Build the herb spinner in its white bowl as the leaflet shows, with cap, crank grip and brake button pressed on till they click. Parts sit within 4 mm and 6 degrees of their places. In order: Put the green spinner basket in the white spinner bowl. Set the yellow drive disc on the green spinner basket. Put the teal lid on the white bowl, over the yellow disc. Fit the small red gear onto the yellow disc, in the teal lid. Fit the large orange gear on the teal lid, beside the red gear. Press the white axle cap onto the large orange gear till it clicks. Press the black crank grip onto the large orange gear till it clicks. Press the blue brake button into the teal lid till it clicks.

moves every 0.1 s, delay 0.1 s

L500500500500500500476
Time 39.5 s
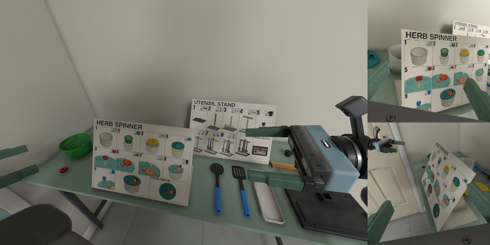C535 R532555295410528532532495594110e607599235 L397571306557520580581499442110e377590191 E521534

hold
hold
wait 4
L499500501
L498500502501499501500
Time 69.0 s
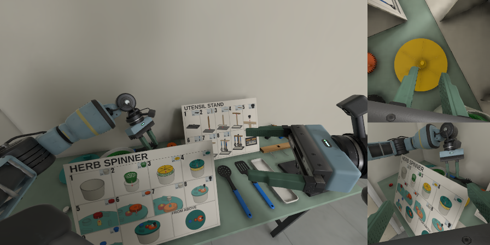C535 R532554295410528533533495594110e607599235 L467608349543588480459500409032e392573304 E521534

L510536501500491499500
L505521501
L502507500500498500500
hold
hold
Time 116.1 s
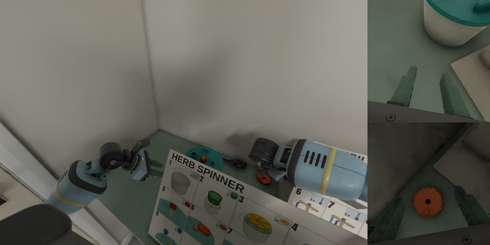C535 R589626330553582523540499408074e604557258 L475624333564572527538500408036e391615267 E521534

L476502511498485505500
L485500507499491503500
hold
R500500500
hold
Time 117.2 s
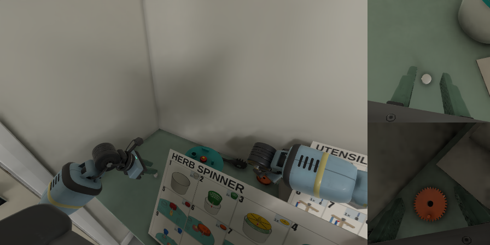C535 R590632332552582524542500409074e602561258 L466626337553577537557500418036e388615265 E521534

R500513500
R501506500
R500502500
R500500500
R500500500500500500460
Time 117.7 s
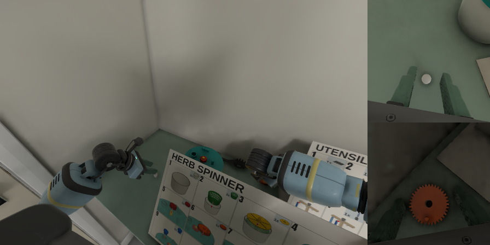C535 R590638333552582524542500409074e601564259 L466626337553577537557500418036e388615265 E521534

R500500500500500500460
R500500500500500500460
R500500500500500500460
R500500500500500500490
R500500500500500500490
R500500500500500500490
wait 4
R497487502500496500500
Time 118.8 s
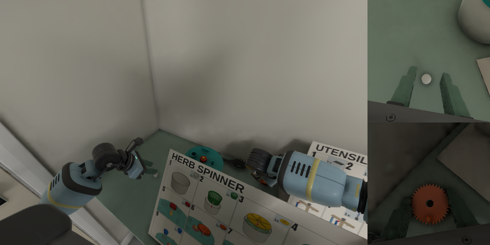C535 R590638333552582524542500409051e601564259 L466626337553577537557500418036e388615265 E521534

R494474505500491500500
R490470509500487501500
R486475512499483501500
R484478513499482500500
R484481512500482500500
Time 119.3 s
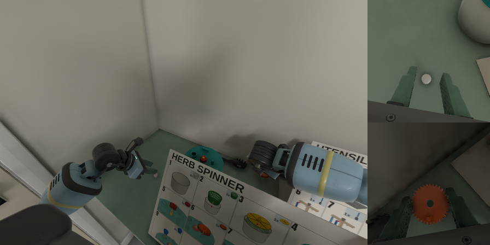C535 R586627336546582533558500419051e604558257 L466626337553577537557500418036e388615265 E521534

R486484511500482500500
R488487509500482501500e506488495
R489489506500482501500
R489491504500481500500
R490492503501481500500
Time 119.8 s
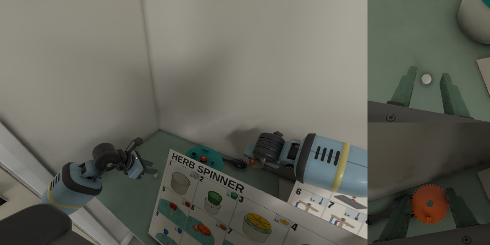C535 R578619341532583547583500444051e606552256 L466626337553577537557500418036e388615265 E521534

R491493502501482500500
R492494500500482500500
R492494499500482500500
R492495498500482500500
R491495497500482500500
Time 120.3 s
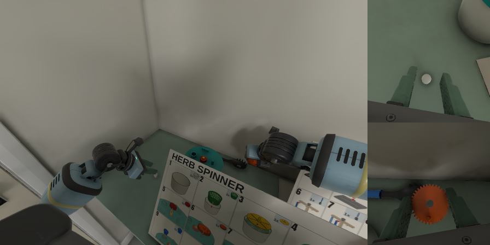C535 R573615342514582555597500476051e611550251 L466626337553577537557500418036e388615265 E521534

R491495496500482500500e508495492
R491496495501482500500e507496493
R490496495501482500500e507497492
R489495495500482501500
R488495495500482500500
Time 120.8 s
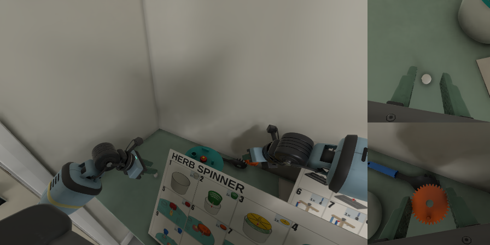C535 R568612340494582557599500511051e616548247 L466626337553577537557500418036e388615265 E521534

R487495494501482500500
R485494494501482500500
R484494495500482500500
R481493496500482500500
R479493495500482500500
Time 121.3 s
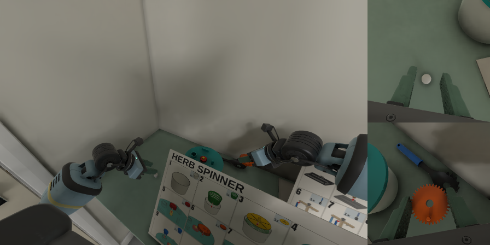C535 R560609336475582552590500544051e617549245 L466626337553577537557500418036e388615265 E521534

R477492495500482500500
R476491497500482500500e493499508
R473490498500482500500
R471490499500482500500
R469491500500482500500
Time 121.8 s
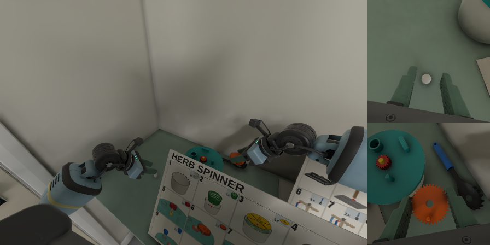C535 R547604334459582540570500572051e614549248 L466626337553577537557500418036e388615265 E521534

R469491501500482499500
R469493502501482499500
R470498502500482500500
R478508502500485500500
R488514501500488500500
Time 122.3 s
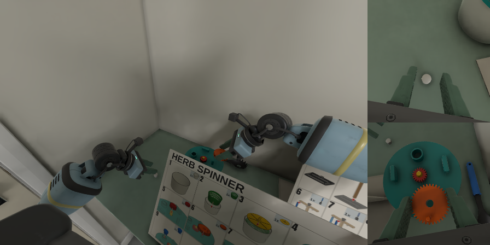C535 R530601334448582523541500591051e604552257 L466626337553577537557500418036e388615265 E521534

R495511500
hold
R500500500501500500500
hold
R500501500
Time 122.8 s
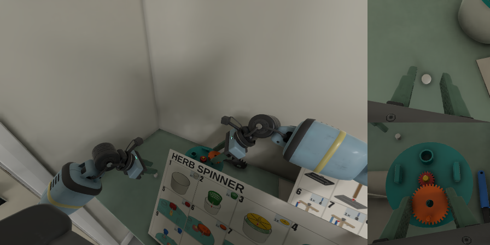C535 R527605334445582518531500595051e601555260 L466626337553577537557500418036e388615265 E521534

R499502499
R497502498499499500500
R497502497
R496503497500499499500
R497504498
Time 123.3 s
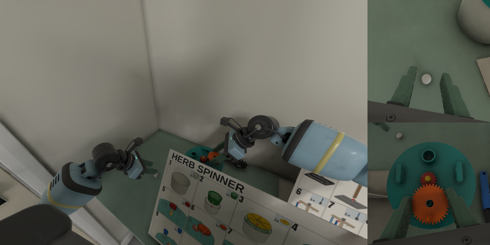C535 R526605334445582517530500596051e600556260 L466626337553577537557500418036e388615265 E521534

R497504498
R499504499
R500505500
R500505500
R500505500
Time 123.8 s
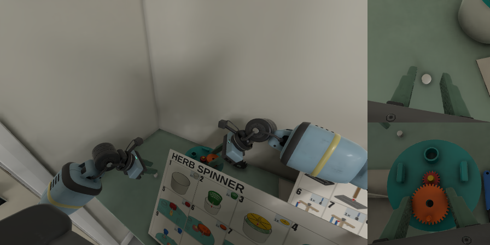C535 R525608333446582517529500596051e600557260 L466626337553577537557500418036e388615265 E521534

R500505500
R500506500
R500506500
R500505500
R500505500
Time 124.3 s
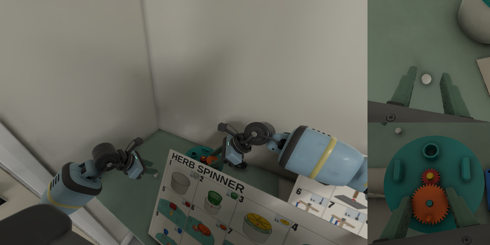C535 R525611333446582517529500596051e600558260 L466626337553577537557500418036e388615265 E521534

R500505500
R500506500
R500507500
R500500500
hold
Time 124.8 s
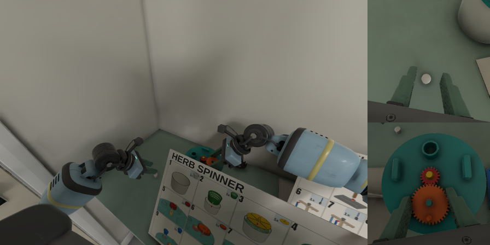C535 R525612333445582517529500596051e600560260 L466626337553577537557500418036e388615265 E521534

hold
hold
hold
hold
R500500500500500500511
hold
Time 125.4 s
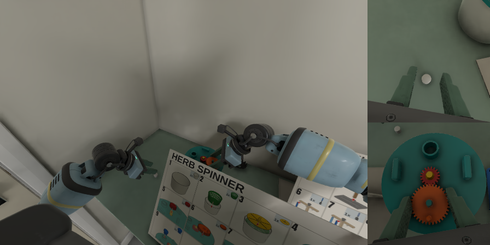C535 R525612333446582517529500596051e600559260 L466626337553577537557500418036e388615265 E521534

hold
hold
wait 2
R500494500 L502509501
R501488499 L505518502
R506484496500499501500 L505522502
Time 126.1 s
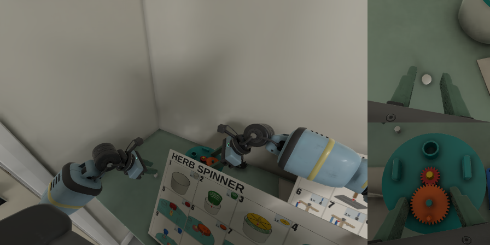C535 R525611333446582517529500596062e600559260 L466627337553577537557500418036e389615265 E521534

R512484492500499501496 L503521501
R524488483500501501500 L502517500
R534492475500502501493 L501512500500500500464
R540493472500503501500 L500506500
R540493472500503501497
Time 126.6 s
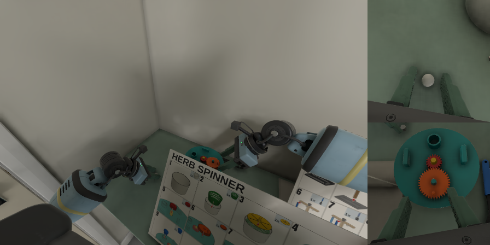C535 R535604326445581518530500595055e610556252 L468637338553577537557500418035e391618262 E521534

R538494472500503501500e530496463
R538494472500504501497e528495461 L500500500
R538494471500504501500e526496458
R538494470500505501496
R537492471500505501500
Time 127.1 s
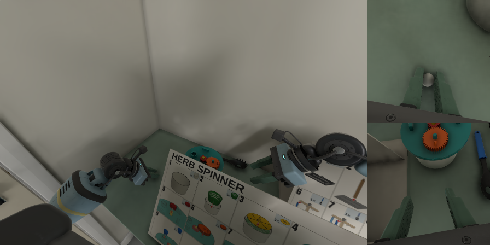C535 R557601310445580522537500593049e627554231 L468637338553577537557500418017e390618261 E521534

R536492470500506501496
R536492469500507501500
R535491468500507501500
R534491467500508500500
R534492466499509500500
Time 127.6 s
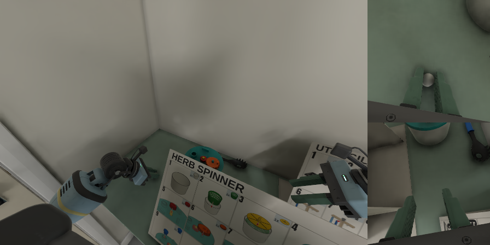C535 R577596294447579530548500588041e636553205 L468638338553577537557500418017e390618261 E521534

R533492465500509501500
R532492466500509501497
R529492470500508501500
R524493476500505500500
R514497486500503500500
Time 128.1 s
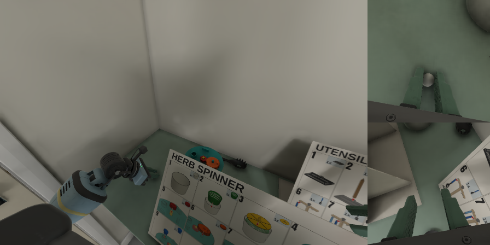C535 R595592276452578539563500578038e636552178 L468638338553577537557500418017e390618262 E521534

hold
hold
hold
hold
hold
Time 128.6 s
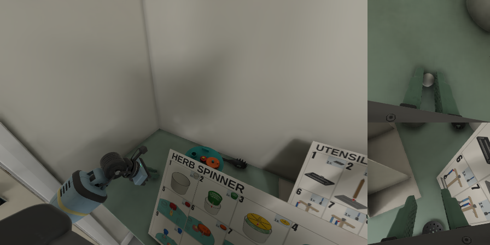C535 R599591272453578540565500576038e635552173 L468638338553577537557500418017e390618261 E521534

L509492504500503500500
L519485509500507500500
L531484517500511500500
L539485523499513500500
L540480525500515500500e537492545
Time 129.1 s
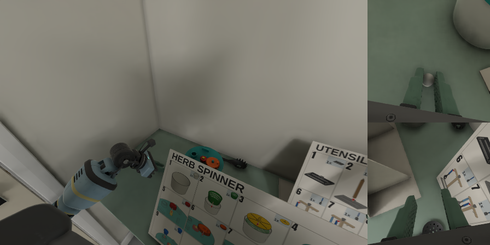C535 R599591272453578540565500576038e635552173 L478632343557577530546500411017e396617271 E521534

L535475525500517500500e536487543
L527470522500518500500
L520468518500518500500
L514467512500518500500
L511469507500518500500
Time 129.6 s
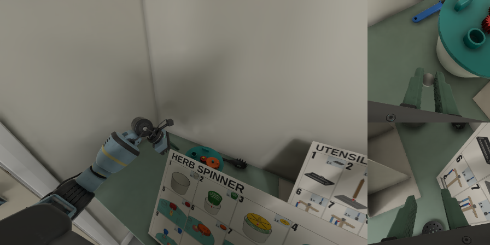C535 R599591272453578540565500576038e635552173 L494617355563577509515500401017e413608294 E521534

L508470503500519500500
L507472500500519500500
L508475496500518500500
L510478492500518500500
L512481490500519500500e514481514
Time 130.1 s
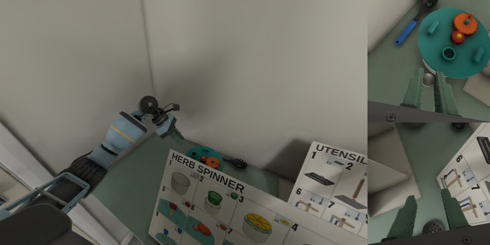C535 R599591272453578540565500576038e635552173 L498602355562577487479500402017e422596307 E521534

L514484487500519500500e510477514
L517487485500518500500e510478512
L520490483500518500500e514480510
L527497479499518500500e520485508
L533500477499518499500e524486507
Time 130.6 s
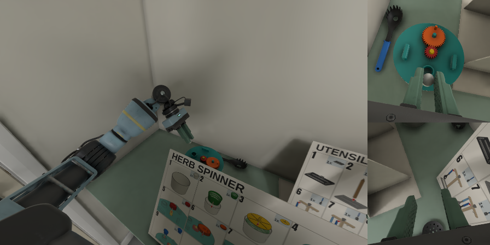C535 R599591272453578540565500576038e635552173 L508594347554577466446500416017e429584314 E521534

L538507476500516499500e528490504
L539513478500513500500
L532522483
L521525490500500500500
L510517496
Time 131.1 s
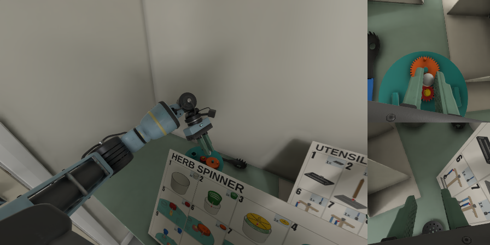C535 R599591272453578540565500576038e635552173 L526602336545577454429499430017e444581315 E521534

hold
L500500500
hold
L500500500
L502501497
L504503494
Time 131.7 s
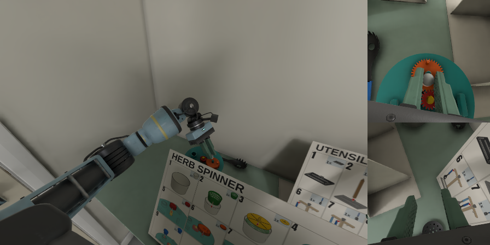C535 R599591272453578540565500576038e635552173 L528605335546577455430500429017e445583314 E521534

L505503494
L504502496
L502502498
L501502499
L500503499
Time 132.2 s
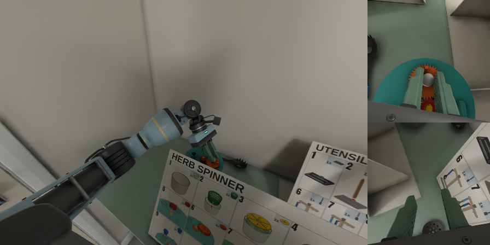C535 R599591272453578540565500576038e635552173 L530606333545577455430500429017e445585313 E521534

L500504500
L500504500
L500504500
L500503500
hold
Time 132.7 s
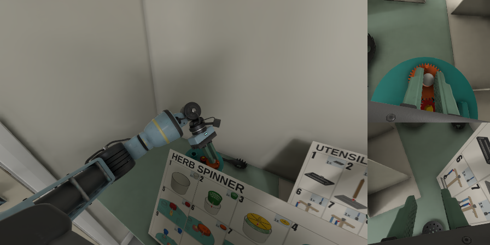C535 R599591272453578540565500576038e635552173 L530608332545577455430500429017e445585313 E521534

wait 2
L500502500
L500504500
L500505500
L500507500
L500509500
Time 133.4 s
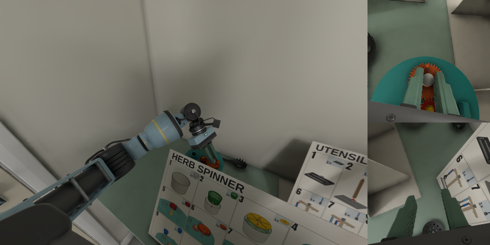C535 R599591272453578540565500576038e635552173 L530609333546577455430500429017e445586313 E521534

L499511500
L499513500
L499516500
L499518500
L499519500
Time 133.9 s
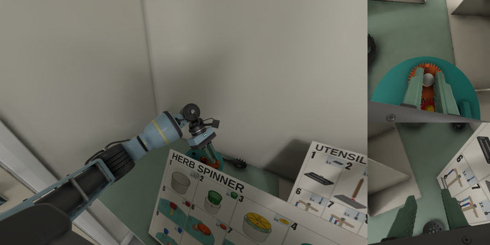C535 R599591272453578540565500576038e635552173 L530609333547576455430501429017e445586313 E521534

L501501501500500500500
L500500501500500502500
hold
hold
hold
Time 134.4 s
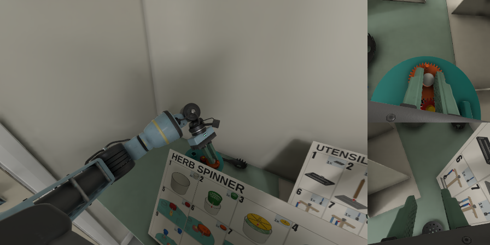C535 R599591272453578540565500576038e635552173 L530609332546576454430500429017e445586312 E521534

L500501500
L500501500500500500511
L500501499500499501500
hold
hold
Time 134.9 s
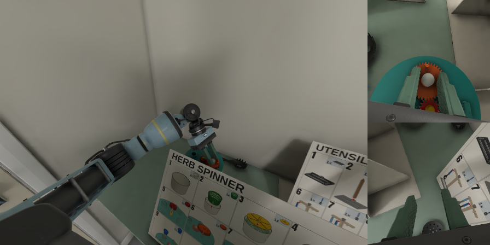C535 R599591272453578540565500576038e635552173 L530609332546576455430500429028e445586312 E521534

hold
hold
L500484500
L500467499
L502456496501500500500
L503453491501500501506
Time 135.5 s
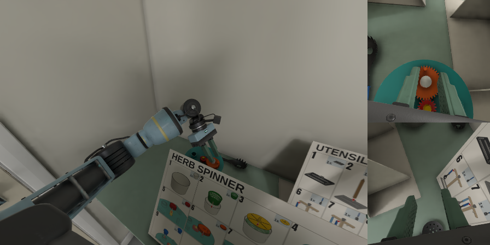C535 R599591272453578540565500576038e635552173 L530602332546577455430500428028e445583314 E521534

L504451488501500501500
L505452486501500501510
L506452486501499501500e505470507
L506452486501499502505e505466506
L505451486501499502500e505462505
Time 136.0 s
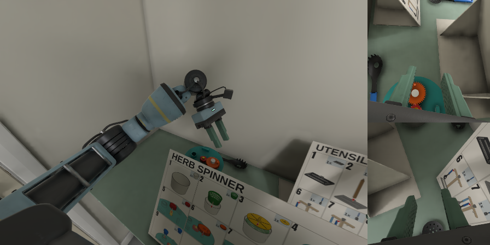C535 R599591272453578540565500576038e635552173 L533576326545578457431500428038e448570317 E521534

L505452485501498501500e505461504
L505452485502498501500
L505453484502498501500e508464499
L505452485501498501500e507460497
L505453486e509463494
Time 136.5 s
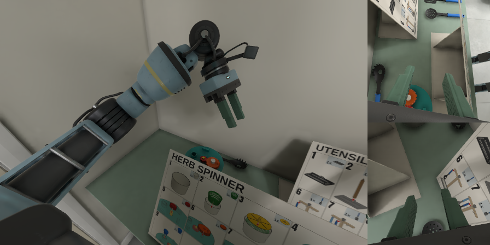C535 R599591272453578540565500576038e635552173 L535549317544581461433501426043e451549319 E521534

R500500500 L504457489500499501500e511464493
Re500503500 L503463493e505466492
L501480497500499500500e500479495
Re500497500 L500490498e499491498
hold
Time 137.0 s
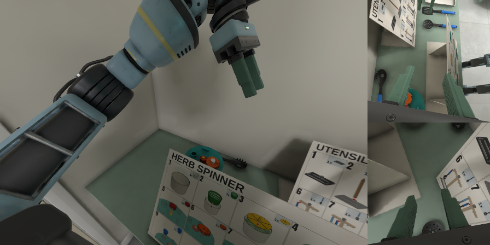C535 R599590272453578540565500576038e635552173 L537528312544582463435500424043e455530315 E521534

hold
hold
hold
E494501
E476504
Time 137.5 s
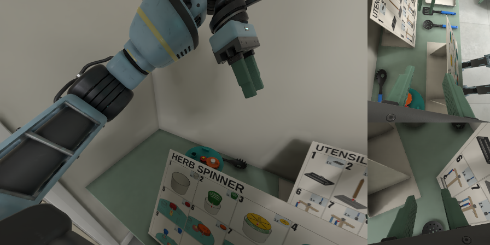C535 R599591272453578540565500576038e635552173 L537529312544582463435500424043e455531315 E521534

E448509
E417514
E388519
E365522
E349525
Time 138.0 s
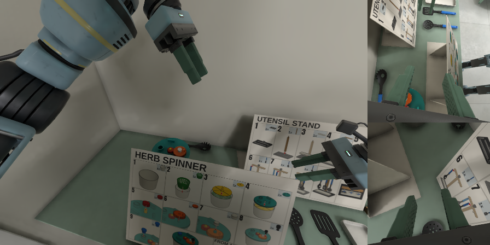C538 R574589306441578520532500595038e645550228 L502527320554582482468500405043e425530293 E500538

E342526
E344526
E355524
E373521
E399517
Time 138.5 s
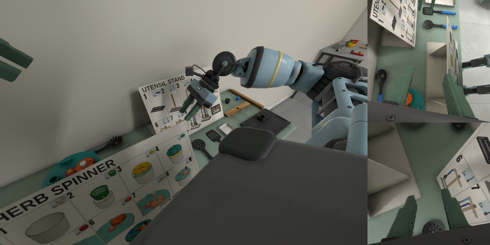C546 R490586336446578470451500587038e596547335 L431524292550582528548500412043e400526216 E452546

E430512
hold
hold
hold
hold
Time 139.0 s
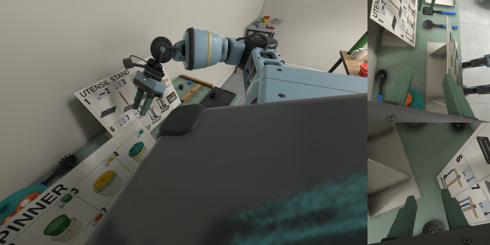C549 R458585329458578455427500568038e559546360 L415523269539582542573500431043e408525187 E434549

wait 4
B500498500
B500496499
B500494499
B499492498
B499489498
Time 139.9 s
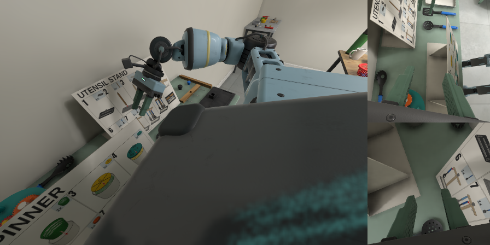C549 R457585329458578455427500568038e558546360 L415523269539582542573500431043e408525187 E434549

B499487498
B499485497
B499483497
B499481497
B499479496
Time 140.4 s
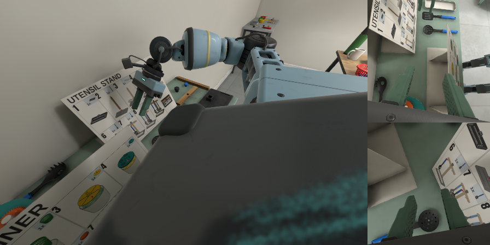C549 R457585329458578455427500568038e558546360 L415523269539582542573500431043e408525187 E434549

B499477495
B499475495
B499473495
B498472495
B498470495
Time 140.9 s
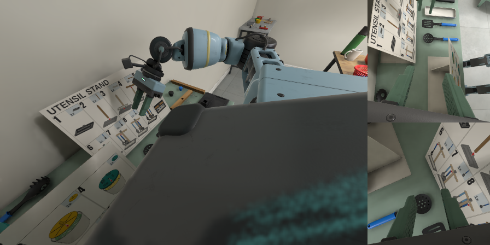C549 R457585329458578455427500568038e558546360 L415523269539582542573500431043e408525187 E434549

B498469495
B498467494
B498466494
B498465493
B498464493
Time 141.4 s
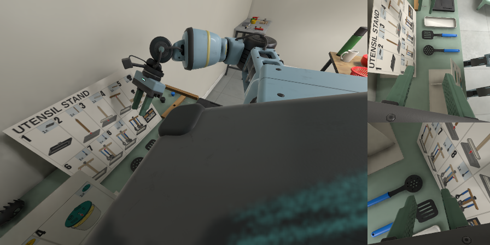C549 R457585329458578455427500568038e558546360 L415523269539582542573500431043e408525187 E434549

B498463493
B498462493
B498462493
B498461493
B497461493
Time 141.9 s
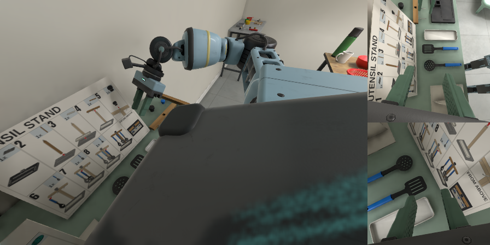C549 R457585329458578455427500568038e558546360 L415523269539582542573500431043e408525187 E434549

B497460493
B498460493
B498460493
B498461493
B497461492
